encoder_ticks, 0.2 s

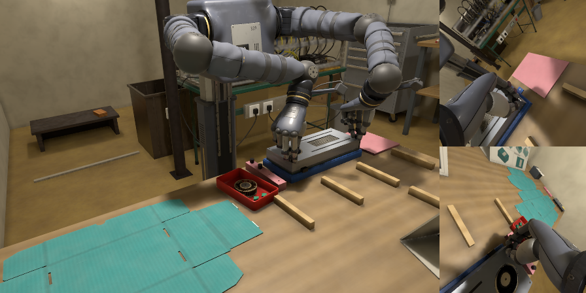R joints 88 24 -105 104 62 -105 144, 509 -136 73, 0 1 -100, 44 -90 0, 3, tips 15 35 124, 24 54 125, 6 53 125, -10 42 56, -22 42 51. L joints 88 12 -107 62 112 -108 -156, 516 119 73, -1 0 -100, 90 -43 -1, 4, tips 16 -36 124, 23 -55 125, 6 -55 125, -10 -43 56, -22 -42 51. Torso joints 718. Base. Camera 1061 -686 468, -78 46 -43, 53 85 -4
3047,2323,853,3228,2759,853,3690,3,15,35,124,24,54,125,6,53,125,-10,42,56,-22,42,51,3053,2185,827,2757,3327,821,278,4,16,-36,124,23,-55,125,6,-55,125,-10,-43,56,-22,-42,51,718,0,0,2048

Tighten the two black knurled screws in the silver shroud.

3048,2324,853,3232,2759,852,3689,0,15,40,123,22,51,124,6,49,123,-10,43,56,-21,42,51,3056,2187,826,2766,3326,823,287,0,14,-46,121,23,-51,124,6,-52,123,-10,-44,55,-22,-42,51,718,0,0,2048
